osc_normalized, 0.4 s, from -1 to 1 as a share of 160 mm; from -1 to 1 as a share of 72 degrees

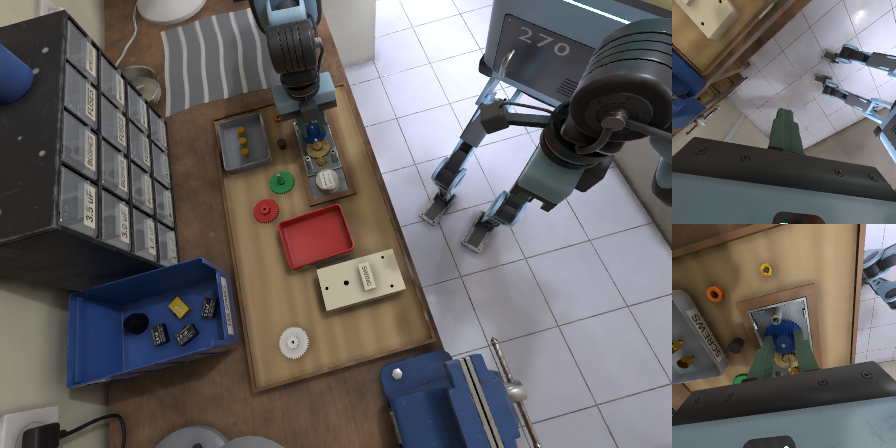R 435 -352 931, 1 0 -100, -80 60 -1, 27. L 426 55 1086, 0 0 -100, -100 -4 0, 0. Base. Camera 720 6 1532, -22 -28 -93, -61 79 -9

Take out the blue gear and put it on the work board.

[-0.001, 0.001, 0.031, 0.000, 0.000, 0.000, 0.77, 0.000, 0.000, 0.000, 0.000, 0.000, 0.000, 1.00, 0.000, 0.000, 0.000]
